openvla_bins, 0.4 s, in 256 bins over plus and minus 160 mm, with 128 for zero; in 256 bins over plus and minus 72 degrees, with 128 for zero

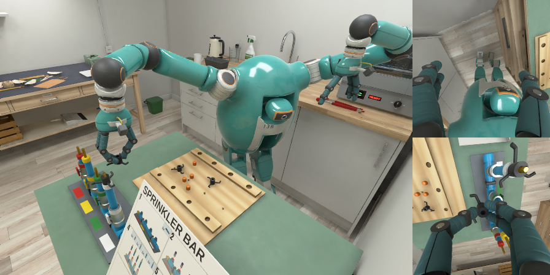R -252 52 635, -9 87 48, -78 24 -58, 10, tips 0 -14 145, 12 13 146, -12 14 146. L 481 -143 809, -2 84 54, -94 17 -30, 126, tips 0 75 145, 12 -74 147, -12 -74 147. Base. Camera 635, 2 -84 -53

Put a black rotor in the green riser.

95 121 122 128 147 141 0 128 128 128 128 128 128 128 128 128 128 128 128 128 128 128 255 128 128 128 128 128 128 128 128 128 128 128 128
